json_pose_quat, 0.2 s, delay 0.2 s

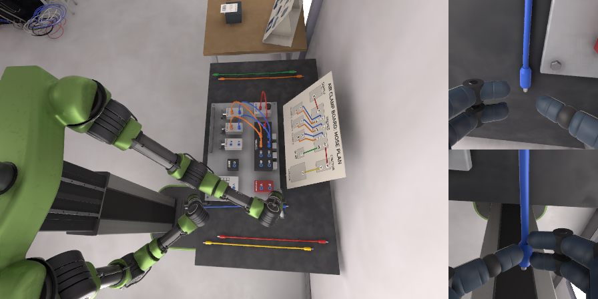R 224 17 843, -32 -12 -94, 21 -98 6, 4, tips 0 -9 128, 12 12 131, -12 13 132. L 678 45 866, 34 -6 -94, 4 100 -5, 24, tips 0 21 130, 12 -20 131, -12 -20 131. Base. Camera 530 -73 2014, -12 33 -94, 99 5 -11
{"right": {"position": [0.224, 0.017, 0.843], "rotation": [0.046, 0.980, 0.098, -0.169], "gripper": 0.004, "thumb": [0.000, -0.009, 0.128], "index": [0.012, 0.012, 0.131], "middle": [-0.012, 0.013, 0.132]}, "left": {"position": [0.678, 0.045, 0.866], "rotation": [0.172, 0.015, 0.984, -0.029], "gripper": 0.024, "thumb": [0.000, 0.021, 0.130], "index": [0.012, -0.020, 0.131], "middle": [-0.012, -0.020, 0.131]}, "base": [0.000, 0.000, 0.000]}

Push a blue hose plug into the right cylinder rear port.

{"right": {"position": [0.215, 0.017, 0.844], "rotation": [0.045, 0.980, 0.100, -0.169], "gripper": 0.000, "thumb": [0.000, -0.001, 0.124], "index": [0.012, 0.004, 0.127], "middle": [-0.012, 0.004, 0.127]}, "left": {"position": [0.676, 0.045, 0.859], "rotation": [0.172, 0.015, 0.984, -0.030], "index": [0.012, -0.021, 0.130], "middle": [-0.012, -0.021, 0.130]}}
